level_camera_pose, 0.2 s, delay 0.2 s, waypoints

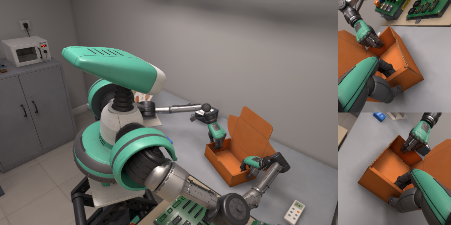R 411 795 726, 2 100 7, -43 -6 90, 4, tips 16 37 124, 22 56 124, 6 56 123, -10 43 55, -22 42 51. L 295 794 918, 14 99 -3, -44 9 90, 6, tips 16 -34 123, 23 -55 124, 6 -55 123, -10 -44 55, -22 -42 51. Base. Camera 843, 3 54 84, 100 -5 0
R603699432502600507457494590004t500500500i500500500m500500500r500500500l500500500 L574699480514599497456509590006t500500500i500500500m500500500r500500500l500500500 B500500500

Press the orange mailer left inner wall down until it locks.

R603699432502600507457494590000t503527487i499488495m500490495l500500499 L574704480511599496456508589000t501487496i500501500m500503499r500500501l500500501
